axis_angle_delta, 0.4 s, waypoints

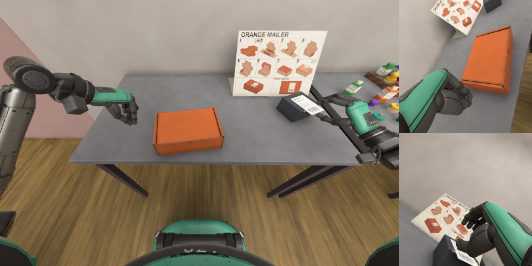R 520 -448 916, 80 32 -52, 48 18 86, 31, tips 15 24 124, 21 70 125, 4 70 125, -13 71 121, -27 73 109. L 449 222 930, 0 0 -100, -76 65 0, 0, tips 15 -41 124, 21 -51 126, 4 -50 125, -13 -50 122, -28 -53 109. Base. Head 0 43. Camera 152 0 1251, 61 0 -79, 0 -100 0

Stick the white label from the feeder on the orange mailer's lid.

right position: 0.6 -6.7 -1.9; rotation: 0.28 -0.94 0.18 8.6; gripper: 3.1; thumb: 0.0 0.0 0.0; index: 0.0 -0.1 0.0; middle: 0.0 0.0 0.0; ring: 0.0 0.0 0.0; little: 0.0 0.0 0.0
left position: 0.0 0.0 0.0; rotation: 0.04 -0.49 -0.87 0.1; gripper: 0.0; thumb: 0.0 -0.3 -0.1; index: 0.0 0.3 -0.1; middle: 0.0 0.1 0.0; ring: 0.0 0.0 0.0; little: 0.0 -0.1 0.0
base: 0.0 0.0 0.0
